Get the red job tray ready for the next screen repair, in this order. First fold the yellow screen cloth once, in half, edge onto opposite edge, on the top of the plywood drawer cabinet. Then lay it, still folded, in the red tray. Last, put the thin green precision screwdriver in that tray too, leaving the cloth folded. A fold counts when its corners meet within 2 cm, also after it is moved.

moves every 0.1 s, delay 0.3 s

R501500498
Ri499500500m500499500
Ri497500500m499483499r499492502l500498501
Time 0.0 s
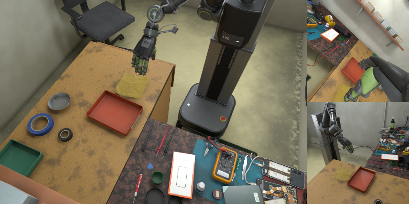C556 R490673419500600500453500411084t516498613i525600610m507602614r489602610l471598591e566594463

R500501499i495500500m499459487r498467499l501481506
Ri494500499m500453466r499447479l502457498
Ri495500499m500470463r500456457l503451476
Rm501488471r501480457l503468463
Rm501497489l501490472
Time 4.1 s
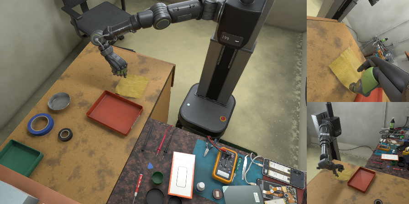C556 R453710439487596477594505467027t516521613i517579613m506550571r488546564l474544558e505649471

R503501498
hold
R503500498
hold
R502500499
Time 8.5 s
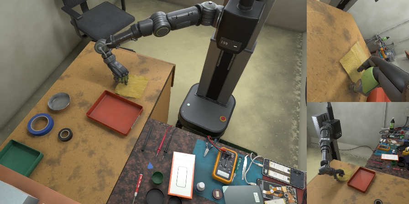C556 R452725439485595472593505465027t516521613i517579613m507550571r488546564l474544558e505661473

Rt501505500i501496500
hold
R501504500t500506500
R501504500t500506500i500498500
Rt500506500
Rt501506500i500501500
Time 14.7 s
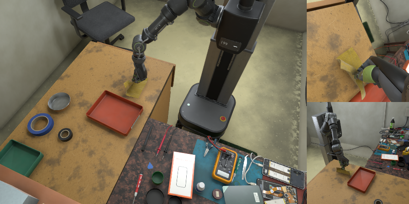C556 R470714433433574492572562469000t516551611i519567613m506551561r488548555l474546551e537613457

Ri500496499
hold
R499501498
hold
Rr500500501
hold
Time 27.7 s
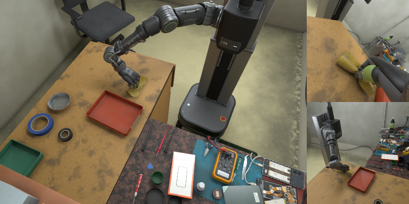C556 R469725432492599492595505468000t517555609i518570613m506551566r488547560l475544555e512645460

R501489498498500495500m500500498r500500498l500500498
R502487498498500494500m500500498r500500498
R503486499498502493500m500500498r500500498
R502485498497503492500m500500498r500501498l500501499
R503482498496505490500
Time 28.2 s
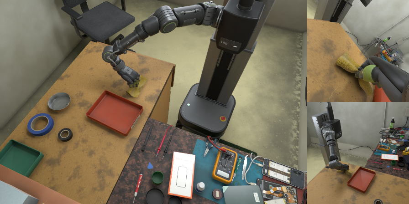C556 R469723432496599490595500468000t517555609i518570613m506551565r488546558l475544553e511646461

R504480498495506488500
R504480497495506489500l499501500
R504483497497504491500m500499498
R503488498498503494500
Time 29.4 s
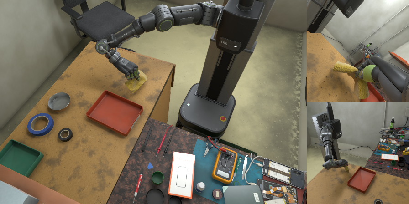C556 R471709431519596480588474459000t517555609i518570613m506551562r488547555l474546551e508648467

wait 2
R499497496499505498500
R496493493498510497500
R492489490497514495500
R490488487497516495500
R488489484497518495500
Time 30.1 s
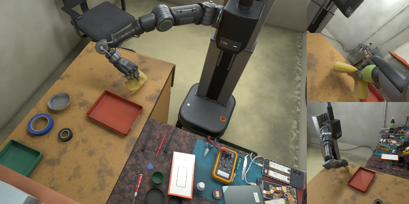C556 R471709431519596479587474458000t517555609i518570613m506551562r488547555l474546551e508648467

R488491482497519496500
R490494484497519497500
R493496487497519499500
R494498488498519500500e502477510
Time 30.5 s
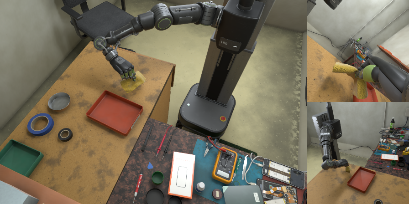C556 R467704426520594471574466442000t517555609i518570613m506551562r488547555l474546551e507648470

R493499487498519500500
R491500485498519500500
R489501483499519500500
R489500481499519500500
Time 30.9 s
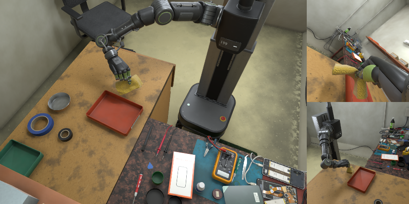C556 R463702420513592462553462424000t517555609i518570613m506551562r488547555l474546551e508639473

R489500481498519500500
R489500482498519500500
R489501482498519500500
R489501481499519500500
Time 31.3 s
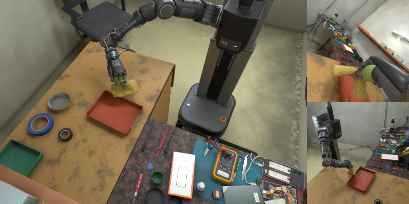C556 R459702414504591459534460415000t517555609i518570613m506551562r488547555l474546551e509636473

R488500481499519500500
R488500480498519500500e502496502
R489501481498519500500e501497504
R490502483498519500500
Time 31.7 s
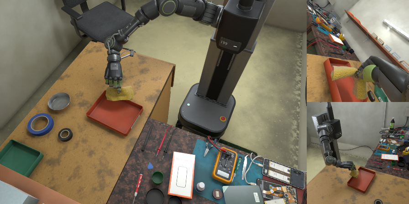C556 R454702407494590457510457410000t517555609i518570613m506551562r488547555l474546551e511632472

R492502485498519500500
R493503486498518500500
R493506488499516500500
R493512487500512501500
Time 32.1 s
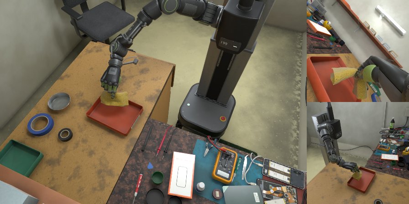C556 R449702400483589458486455412000t517555609i518570613m506551562r488547555l474546551e512630472

R493518486500508501500
R493522486499506501500
R495523489499506501500
R497522491499506501500
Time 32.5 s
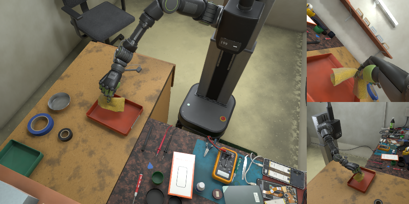C556 R445705395474588461467454417000t517555609i518570613m506551562r488547555l474546551e512631472

R498518493499505501500
R499511496
R500505498500501500500
hold
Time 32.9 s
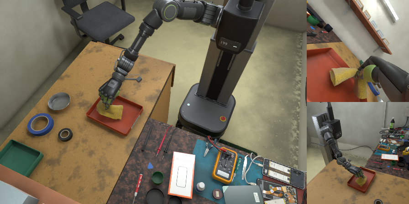C556 R443713391470588462461453421000t517555609i518570613m506551562r488547555l474546551e511637467

hold
hold
R502504500503500499500
R503509502506500497500
R504511503508500496500
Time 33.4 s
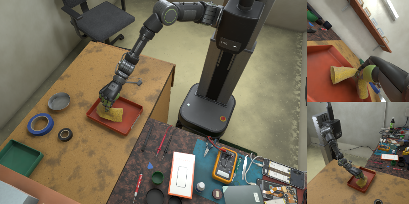C556 R443716390469588463459452422000t517555609i518570613m506551562r488547555l474546551e511640465

R505512503509500495500
R504510502511500494500
R503508502513500494500
R501507501514501493500
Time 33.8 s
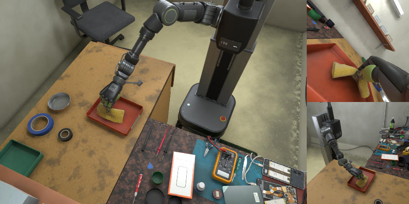C556 R443719391472591468458459419000t517555609i518570613m506551562r488547555l474546551e511640465

R501506501514501493500
R502505499513500493500
R502504499510500494500
R502503499506501496500
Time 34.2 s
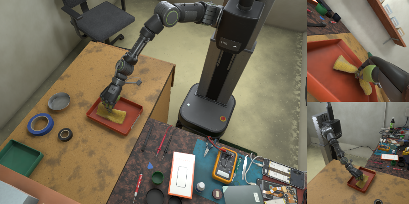C556 R444722393480597484455476414000t517555609i518570613m506551562r488547555l474546551e513640460

R501501499
hold
hold
hold
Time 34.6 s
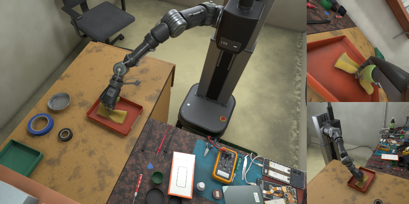C556 R445724393487599498454492412000t517555609i518570613m506551562r488547555l474546551e520644450

Rt501509496i502487498m500499499
R500500499t500495501i501493499m500499502r500500503l501499502
R500499499t499478504i500501500m500498506r500499507l501499505
Rt500476503i499506500m500499505r500499505l500499504
R501499499t500477502i499510501m500501505
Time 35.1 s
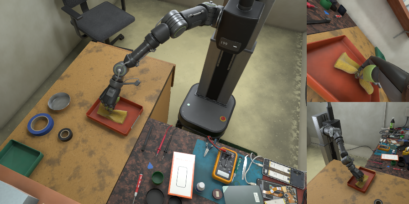C556 R445724393488599498453492412000t517554610i518569613m506551562r488547555l474546551e520644449

Rt499486500i499507500m500500504r500500503l500499503
R500499498m500500503
R500499498t499498500
hold
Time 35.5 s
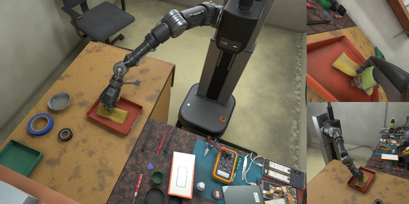C556 R445723394488599498453492412015t517529614i518571613m506550569r488546561l474544555e520643450

hold
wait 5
R500493499
R501484499
R502476499
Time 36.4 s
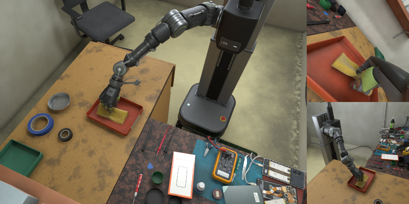C556 R445723393488599498453492412018t516526614i518571613m506550571r488546563l474544558e520643449

R503473499500499500500
R508472498500497500500
R515473498501493500500e506476508
R524475497501489500500
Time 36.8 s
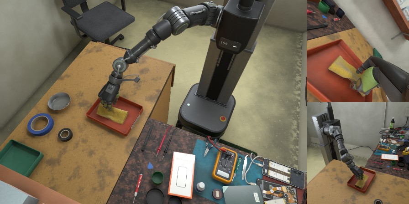C556 R445716394488599498453492412018t516526614i518571613m506550571r488546563l474544558e522640449

R529477497500487500500
R526483497500489500500
R520488497500491500500
R510495498
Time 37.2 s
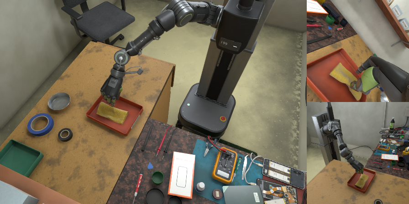C556 R454704393487599496465492407018t516526614i518571613m506550571r488546563l474544558e526627452

hold
hold
hold
hold
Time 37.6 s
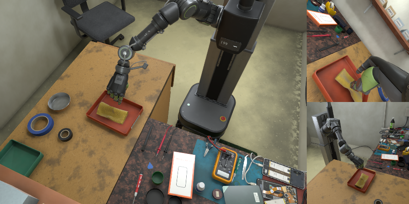C556 R459701393487599495473492404018t516526614i518571613m506550571r488546563l474544558e528624454

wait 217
Ri499504500
Rt500496500i499509500
Rt500487501i499518499
Rt500478501i499524497
Rt501477500i500521496
hold
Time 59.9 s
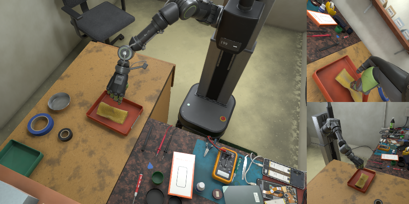C556 R459701393488599495473492404020t516525614i518573613m506550571r488546563l474544558e528624454

Rt500492498
Rt500497499
hold
R501500498
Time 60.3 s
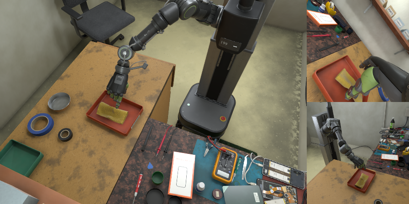C556 R459701393488599495473492404057t516501614i517598610m506550571r488546563l474544558e528624454

R502501495500499501500
R506501487499497502500
R510502476499495504500
R516502465498492507500
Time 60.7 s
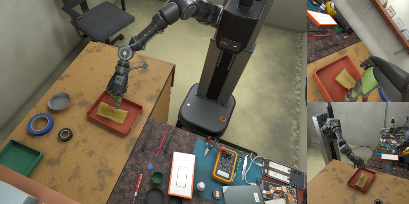C556 R459701392488599495473492404061t516498613i517600609m506550571r488546563l474544558e528624454

R522503456497490509500e501505495
R530502447495489511500e501505495
R537501440494488512500e503507492
R546501435494487513500e505510489
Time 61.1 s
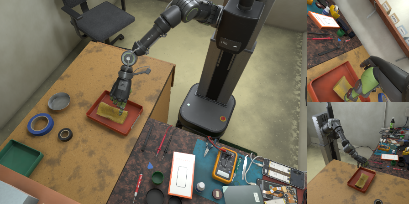C556 R463701382481598492482488402061t516498613i517600609m506550571r488546563l474544558e529625451

R553499433493487513500
R560497434493488513500
R567495437493490512500
R573493441494491511500
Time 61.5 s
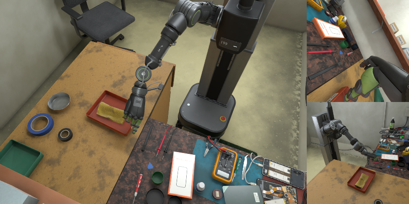C556 R479701359468593480501479402061t516498613i517600609m506550571r488546563l474544558e532628447

R576492447495493509500e507514489
R577491454497494507500e507516489
R574490463499496505500e508516490
R572491473502496504500e512514490
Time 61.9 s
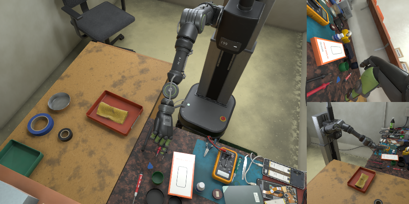C556 R510699333456583466520472406061t516498613i517600609m506550571r488546563l474544558e539635439

R570492481504497502500e514512491
R567493489507497500500e514510492
R562495497509496498500e511509493
R557497503512495496500e511508494
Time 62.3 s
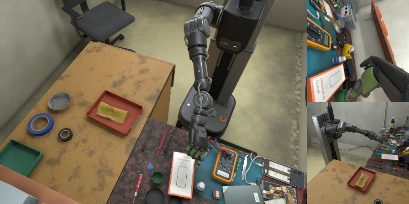C556 R535695323453581465525474407061t516498613i517600609m506550571r488546563l474544558e542640435

R551498507513494495500e510507495
R545498509513494495500e508507497
R540499511513493495500e507505498
R535500512512493495500e505504498
